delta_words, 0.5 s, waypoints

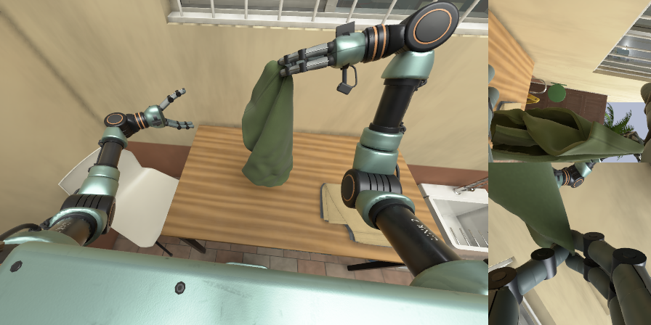R 96 209 405, -93 34 16, -32 -47 -82, 0, tips 0 -9 145, 12 3 147, -12 3 147. L -229 459 562, 88 9 48, 3 -99 12, 126, tips 0 75 145, 12 -74 147, -12 -74 147. Base. Camera 831, 0 83 56, 100 0 0

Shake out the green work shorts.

R left 2 up 1 near 33 ccw 13 open 1t500524487i500480490m500480489 L right 0 B500500500
